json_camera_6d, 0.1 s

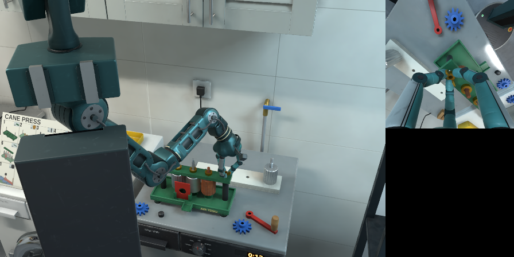R 122 156 1449, 2 85 53, -100 3 -2, 12, tips 0 -12 152, 14 8 152, -13 7 152. Base. Camera 1929, -2 -84 -54
{"arm": {"position": [0.122, 0.156, 1.449], "rotation": [0.036, 0.531, -0.847, -0.999, 0.033, -0.022], "gripper": 0.012, "thumb": [0.000, -0.012, 0.152], "index": [0.014, 0.008, 0.152], "middle": [-0.013, 0.007, 0.152]}, "base": [0.000, 0.000, 0.000]}

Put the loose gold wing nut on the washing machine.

{"arm": {"position": [0.115, 0.159, 1.434], "rotation": [0.045, 0.531, -0.846, -0.999, 0.037, -0.029], "gripper": 0.000, "thumb": [0.000, -0.002, 0.147], "index": [-0.001, -0.001, 0.144], "middle": [0.000, 0.000, 0.144]}, "base": [0.000, 0.000, 0.000]}
